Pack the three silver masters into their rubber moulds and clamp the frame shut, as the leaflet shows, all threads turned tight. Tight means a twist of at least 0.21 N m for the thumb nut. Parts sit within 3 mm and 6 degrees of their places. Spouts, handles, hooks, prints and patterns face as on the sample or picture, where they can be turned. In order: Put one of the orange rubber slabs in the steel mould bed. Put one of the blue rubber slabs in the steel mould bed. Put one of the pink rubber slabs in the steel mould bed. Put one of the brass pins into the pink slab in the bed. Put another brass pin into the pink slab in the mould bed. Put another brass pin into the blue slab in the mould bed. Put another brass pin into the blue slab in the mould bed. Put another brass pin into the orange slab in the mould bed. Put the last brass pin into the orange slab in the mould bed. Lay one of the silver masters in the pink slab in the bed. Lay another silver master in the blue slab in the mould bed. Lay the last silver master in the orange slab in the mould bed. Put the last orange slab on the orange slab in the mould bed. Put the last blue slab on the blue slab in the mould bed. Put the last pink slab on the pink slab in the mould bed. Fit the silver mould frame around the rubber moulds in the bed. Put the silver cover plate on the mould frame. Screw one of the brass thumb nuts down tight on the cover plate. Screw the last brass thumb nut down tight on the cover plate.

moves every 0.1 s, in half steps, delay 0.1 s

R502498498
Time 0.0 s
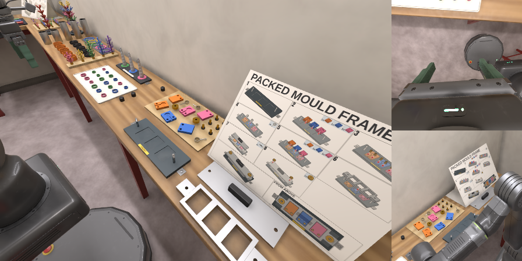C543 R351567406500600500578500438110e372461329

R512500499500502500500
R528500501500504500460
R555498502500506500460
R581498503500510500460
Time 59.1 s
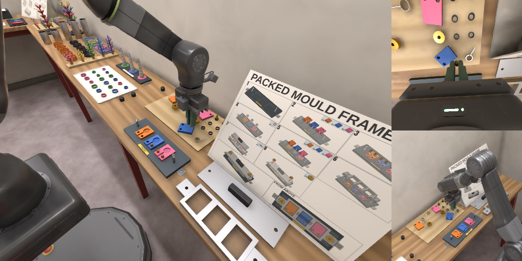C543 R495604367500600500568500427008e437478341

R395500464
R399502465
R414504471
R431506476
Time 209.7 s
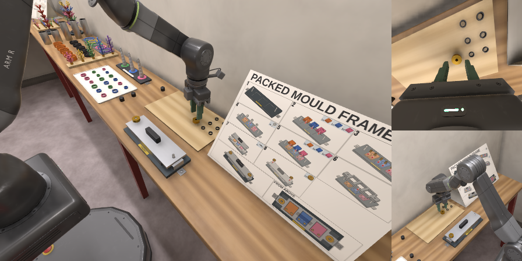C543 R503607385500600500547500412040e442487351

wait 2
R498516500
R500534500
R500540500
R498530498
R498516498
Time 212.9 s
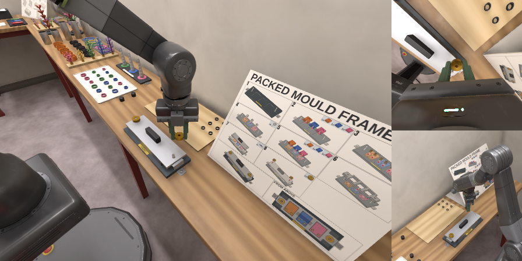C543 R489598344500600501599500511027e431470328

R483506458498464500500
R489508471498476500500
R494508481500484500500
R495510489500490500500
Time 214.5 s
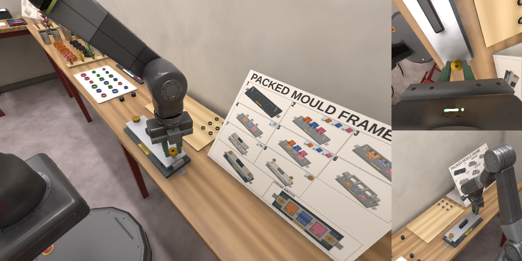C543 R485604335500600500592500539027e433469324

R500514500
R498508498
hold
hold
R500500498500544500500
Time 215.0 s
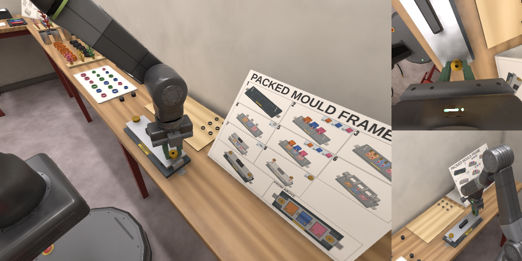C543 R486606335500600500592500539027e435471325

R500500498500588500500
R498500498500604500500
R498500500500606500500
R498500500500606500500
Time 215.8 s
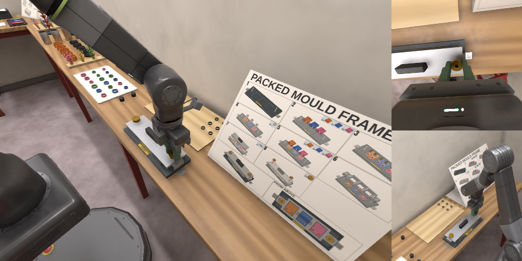C543 R486606335500600500561500420027e435471325

R500500498500606500500
R498500500500606500500
R498500500500604500500
R500500498500604500500
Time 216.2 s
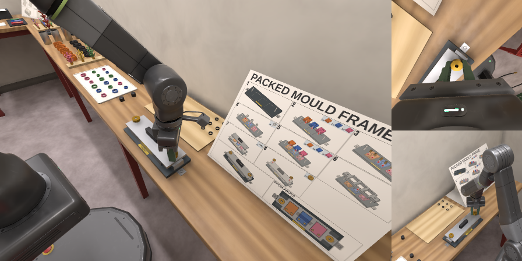C543 R486606335500600500486500401027e435471326

R500500498500606500500
R500500498500606500500
R498500498500604500500
R498500498500604500500
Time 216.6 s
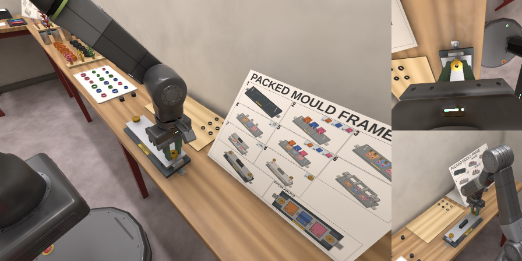C543 R486606335500600500420500441027e435471325

R498500498500606500500
R498500498500606500500
R500500500500604500500
R500500500500604500500
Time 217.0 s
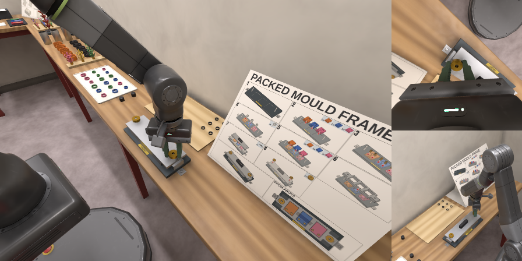C543 R486606335500600500401500516027e435471326

R500500498502598500500
R500500498502562500500
R500500498500522500500
hold
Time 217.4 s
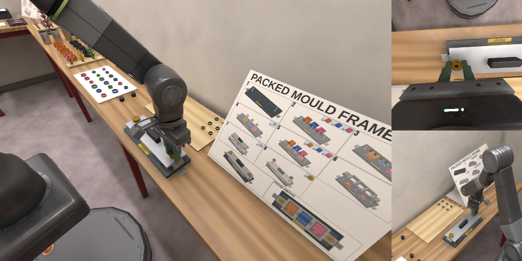C543 R486606335500600500431500572027e435471325

hold
R500500500500500500510
R500500500500500500509
hold
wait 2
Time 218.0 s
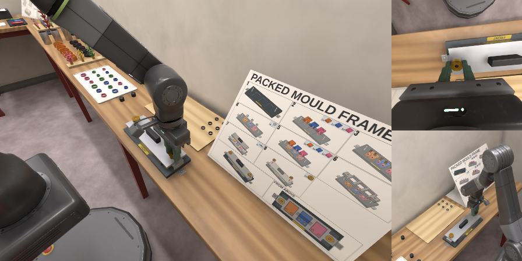C543 R486606335500600500433500574029e435471326

R498500498
R498500498500490500500
R498498500500452500500
R498496500500412500500
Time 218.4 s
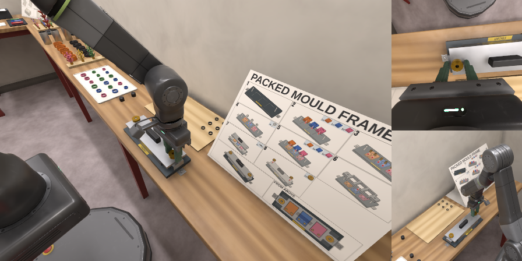C543 R486607334500600500431500572036e435471326

R498498500500394500500
R498498500500390500500
R498498500500388500500
R498498498502388500500
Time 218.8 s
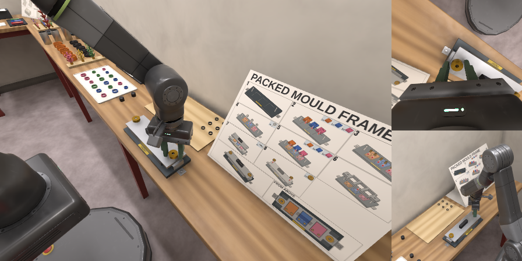C543 R486606335500600500400500507036e435471326

R498500498502390500500
R498500498500390500500
R498500500500390500500
R498498500500390500500
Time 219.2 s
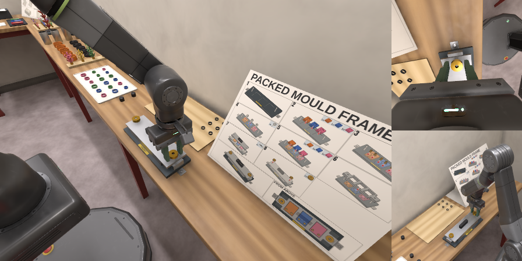C543 R486606334500600500428500430036e435471325

R498498500500388498500
R498498500500388498500
R498498500500390500500
R498500498500390500500
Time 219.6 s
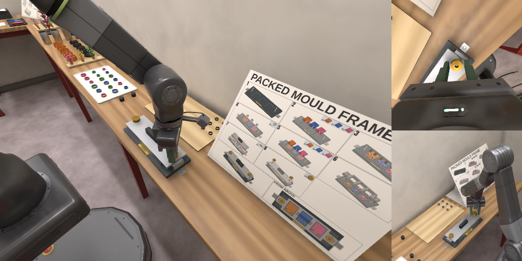C543 R486606335500600500504500400036e435471326

R498500498500390500500
R498498500500388500500
R498498500500388500500
R498500500500390500500
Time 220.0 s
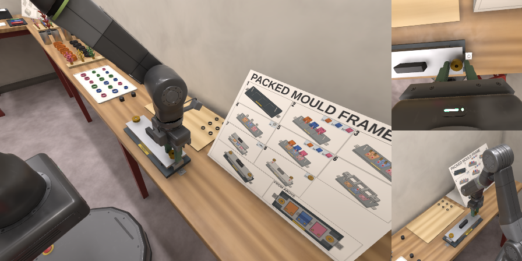C543 R486606335500600500577500436036e435471325

R498500498500390498500
R500498498500388498500
R498498500500388500500
R498498500500390500500
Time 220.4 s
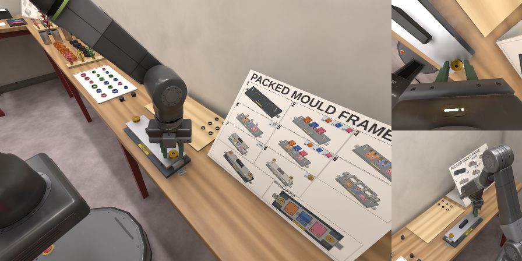C543 R486606334500600500599500515036e435471325

R498498500500390500500
R498498500500390500500
R498500500500390500500
R498500498500396498464
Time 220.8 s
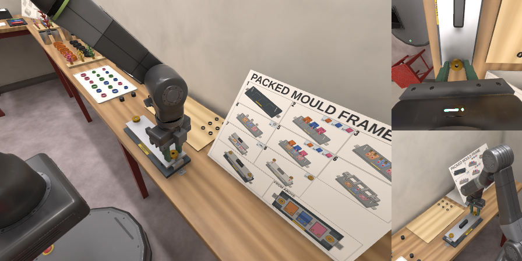C543 R486606335500600500556500583036e435471326

R498498498500436498500
R498498500500478500500
hold
hold
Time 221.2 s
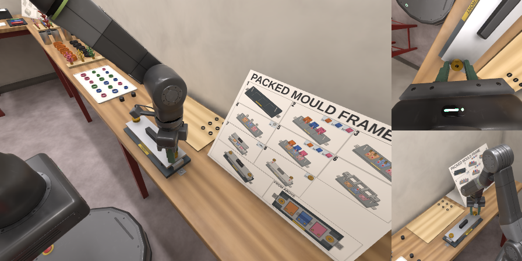C543 R486606335500600500509500600033e435471326

hold
R498500498500508500500
R498500498500546500500
R498500498500588500500
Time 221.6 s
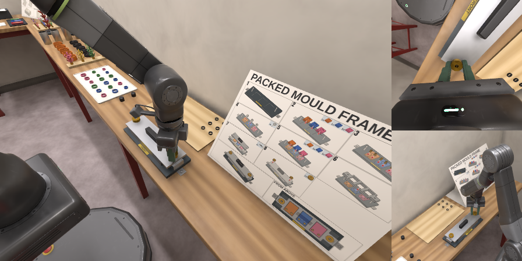C543 R486606335500600500512500599027e435471326

R498500498500606500500
R498500500500610500500
R498500500500612500500
R498500500500612500500
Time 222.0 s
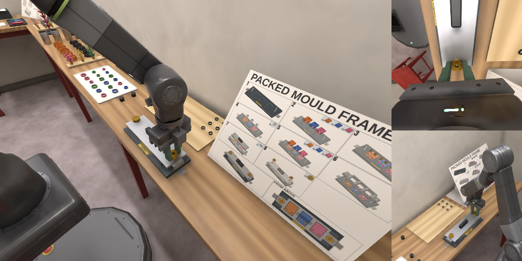C543 R486606335500600500575500566027e435471326

R500500498500610500500
R500500498500610500500
R500500498500612500500
R498500500500612500500
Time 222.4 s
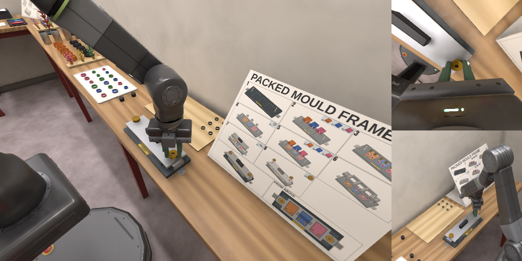C543 R486606335500600500599500488027e435471326

R498500500500610500500
R500500500500610500500
R500500498500612500500
R500500498500612500500
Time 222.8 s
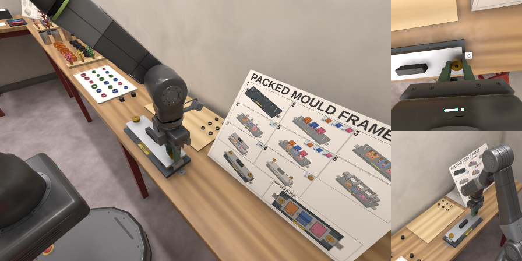C543 R486606335500600500558500418027e435471326

R500500498500610500500
R500500498500610500500
R500500498500612500500
R500500498500612500500
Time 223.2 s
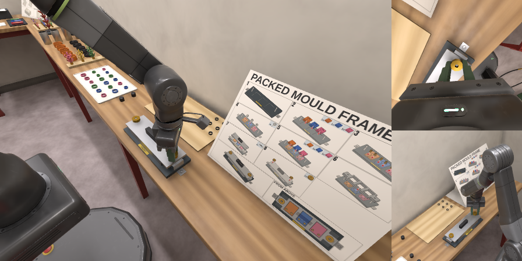C543 R486606335500600500478500402027e435471326

R500500498500610500500
R500500498500610500500
R500500498500612500500
R500500498500612500500
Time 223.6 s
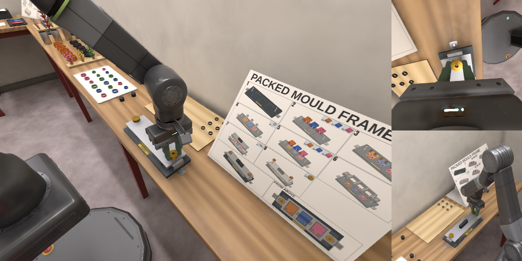C543 R486606335500600500413500451027e435471326

R500500498500610500500
R500500498500610500500
R500500498500610500500
R500500498500604500500
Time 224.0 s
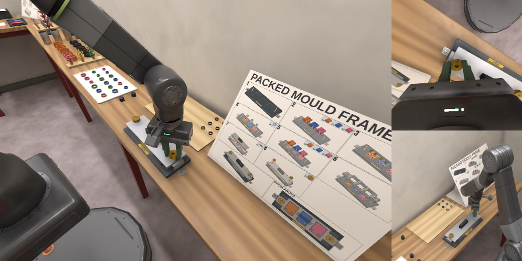C543 R486606335500600500405500532027e435471326

R498500498500566500500
hold
hold
R500500498500500500500
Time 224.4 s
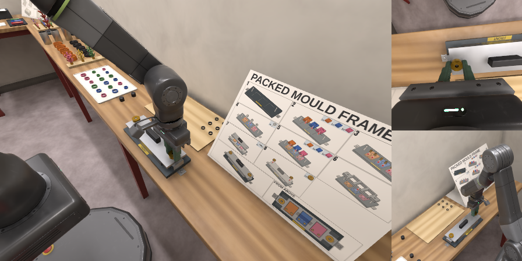C543 R486606335500600500432500573027e435471326

R500500498500500500510
R500500498500500500509
hold
hold
R498498500500492500500
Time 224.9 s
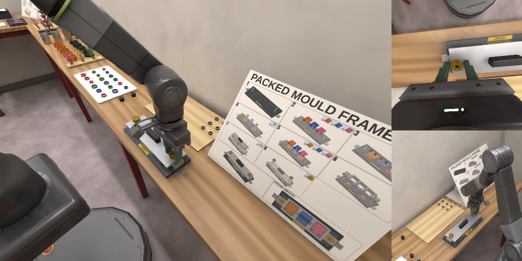C543 R486607334500600500432500574037e435471326

R498498500500452500500
R498498500500412500500
R498498500500394500500
R498498500500390500500
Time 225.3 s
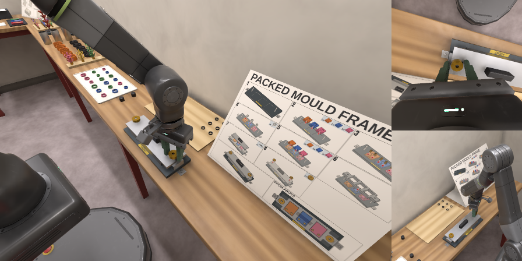C543 R486607335500600500407500537036e435471326

R498498500500388500500
R498500500502388500500
R498500498502390500500
R498498498500390500500
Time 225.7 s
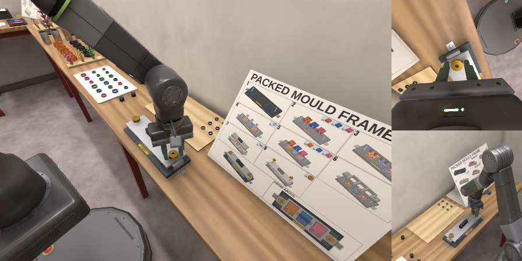C543 R486607335500600500410500456036e435471326

R498498500500388498500
R498500500500388498500
R498500498500390500500
R498498500500390500500
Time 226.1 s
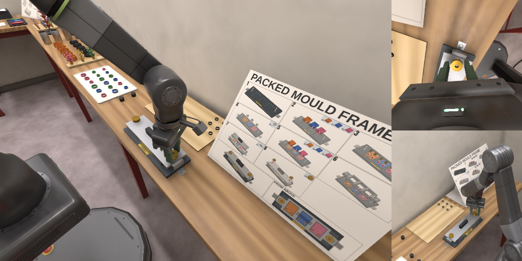C543 R486607335500600500473500404036e435471326

R498498500500390500500
R498498500500390500500
R498500498500390500500
R498500498500388500500
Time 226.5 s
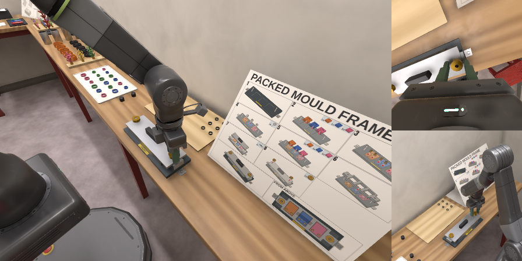C543 R486606335500600500553501415036e435471326

R498498500500388498500
R500498500500390498500
R498498500500390500500
R498500498500388500500
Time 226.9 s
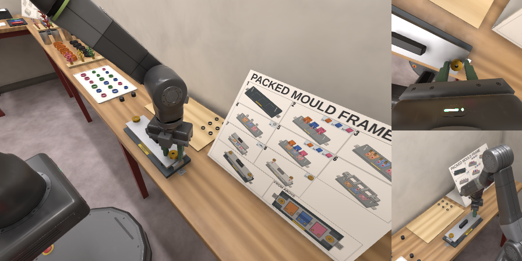C543 R486607335500600500599500483036e435471326

R498500498500388498500
R498498500500390498500
R498498500500390500500
R498498500500390500500
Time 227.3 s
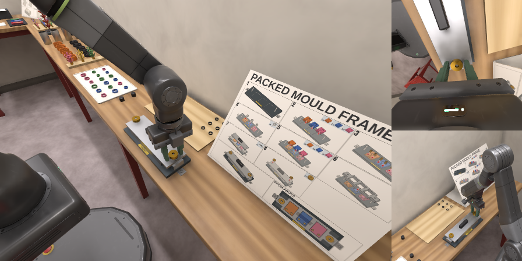C543 R486606335500600500579500562036e435471326

R498498500500390500500
R498498500500396500500
R500500498500434500500
hold
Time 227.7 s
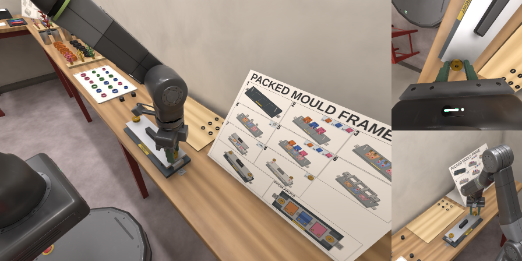C543 R486606335500600500513500599036e435471326

hold
R498498500500500498464
hold
hold
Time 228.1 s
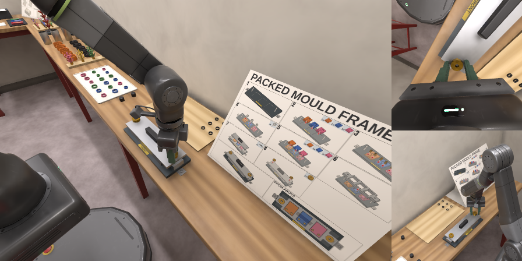C543 R486607335500600500509500600036e435471326

hold
hold
hold
R498498498500508500500
R498500498500548500500
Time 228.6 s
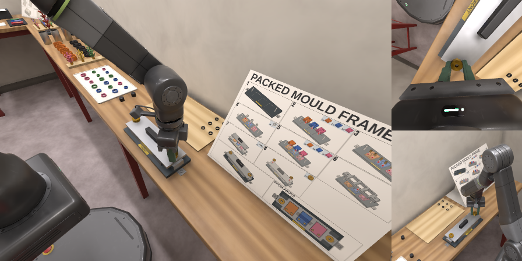C543 R486607335500600500509500600027e435471326

R498500498500588500500
R498500500500606500500
R498500500500610500500
R498500500500612500500
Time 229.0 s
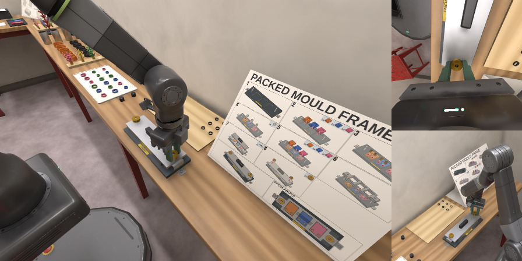C543 R486607335500600500560500580027e435471326

R498500500502612500500
R498500500502610500500
R498500500500610500500
R498500500500612500500
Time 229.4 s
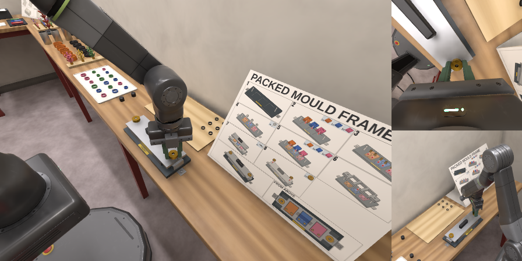C543 R486607334500600500600500509027e435471326

R500500500500612500500
R500500500500610500500
R500500500500610500500
R500500500500612500500
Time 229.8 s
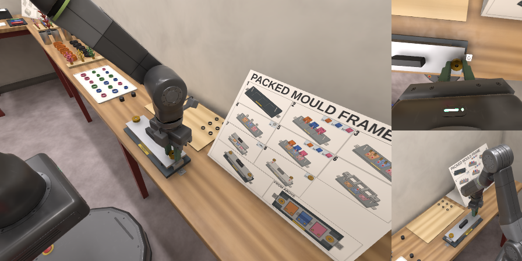C543 R485607335500600500574500432027e435471326

R500500500500612500500
R500500500500610500500
R500500500500610500500
R500500500500612500500
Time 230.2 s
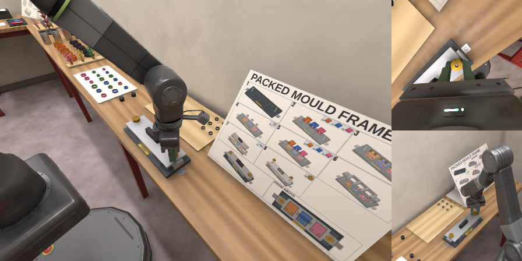C543 R485607335500600500499500400027e435471326

R500500498500612500500
R500500498500610500500
R500500498500610500500
R500500498500612500500
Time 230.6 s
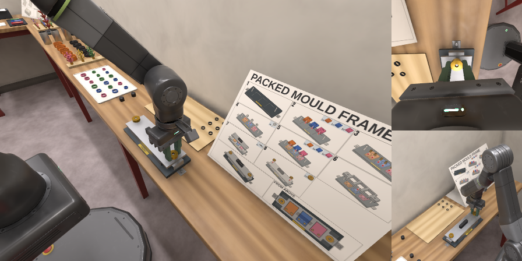C543 R485607335500600500425500434027e435471326

R500500498500612500500
R500500498500610500500
R500500498500610500500
R500500498500612500500
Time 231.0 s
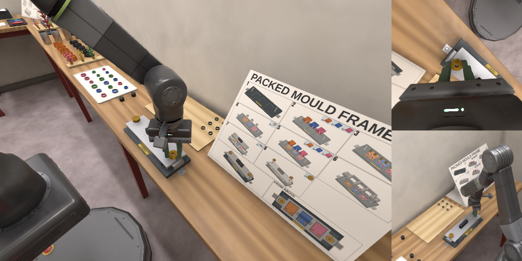C543 R486607335500600500401500512027e435471326

R498500498500604500500
R498500498500564500500
R498500498500522500500
hold
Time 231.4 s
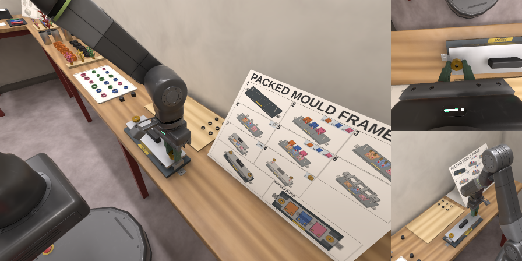C543 R486607335500600500431500572027e435471326

hold
R498498498500500500510
R498498498500500500509
hold
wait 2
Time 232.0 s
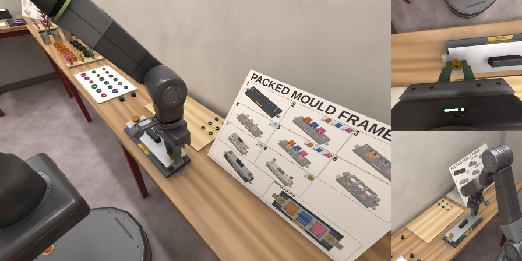C543 R486607335500600500432500573036e435471326

hold
R498500500500476500500
R498500500500430500500
R498498500500400500500
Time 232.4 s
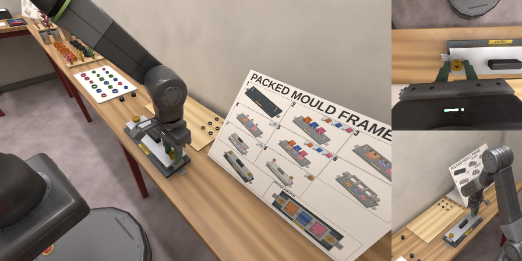C543 R486607335500600500422500563036e435471326

R498498498500390500500
R498498498500390500500
R500500500500390500500
R500500500500388500500
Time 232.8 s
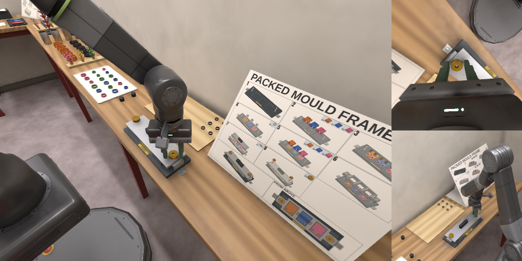C543 R486607335500600500401500486036e435471326

R498500500500388500500
R498498498500390500500
R498498500500390500500
R498498500500390500500
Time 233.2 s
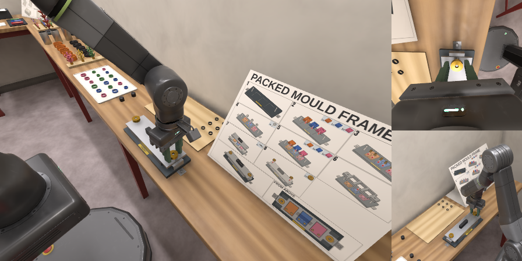C543 R486607335500600500444500417036e435471326

R498498500500388500500
R498498498500388500500
R498500498500390500500
R498500500500390500500
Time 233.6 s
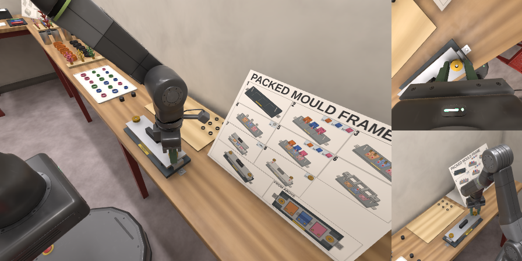C543 R486607335500600500525500403036e435471326

R498498500500390500500
R498498500500390500500
R498498498500388500500
R498500498500388500500
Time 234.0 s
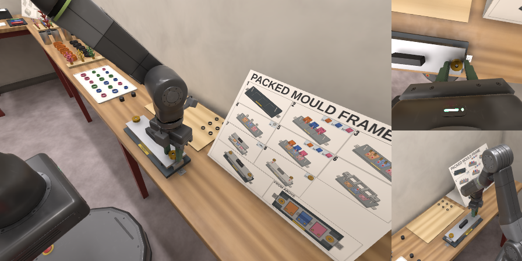C543 R486607335500600500588500453036e435471326

R498500500500390500500
R498498500500390500500
R498498500500388500500
R500498500502388498500
